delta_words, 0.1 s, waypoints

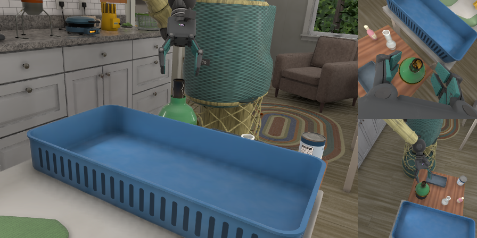R 12 166 869, 1 78 -62, -100 0 -2, 82. Camera 441, 2 35 94, 100 -5 0

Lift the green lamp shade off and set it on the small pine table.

R down 10 near 4 close 1
